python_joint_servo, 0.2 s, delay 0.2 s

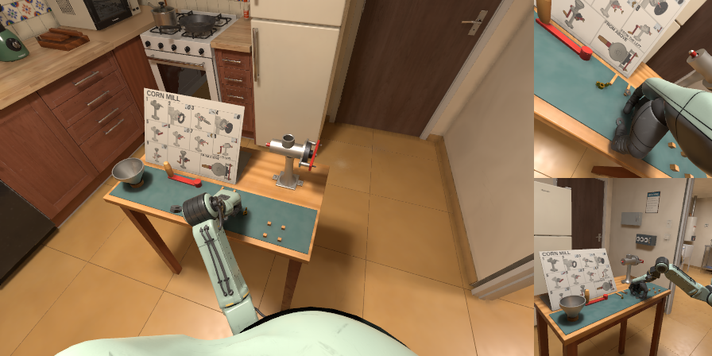R joints -59 10 113 -25 -95 37, 412 404 6, 0 0 -100, 97 23 0, 15, tips 22 32 128, 23 80 131, 8 53 90, -13 48 80. Torso joints 585. Base. Head 31 49. Camera 97 41 739, 56 34 -75, 52 -85 0
arm.servo_j([-1.023, 0.181, 1.964, -0.442, -1.650, 0.641])
arm.gripper.move(0.015)
arm.move_thumb(0.022, 0.032, 0.128)
arm.move_index(0.023, 0.080, 0.131)
arm.move_middle(0.008, 0.053, 0.090)
arm.move_ring(-0.013, 0.048, 0.080)
torso.move(0.585)
base.move(0.000, 0.000, 0.000)
head.move(0.549, 0.851)

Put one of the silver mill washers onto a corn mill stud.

arm.servo_j([-1.023, 0.169, 1.950, -0.441, -1.626, 0.653])
arm.move_thumb(0.022, 0.032, 0.129)
head.move(0.547, 0.852)
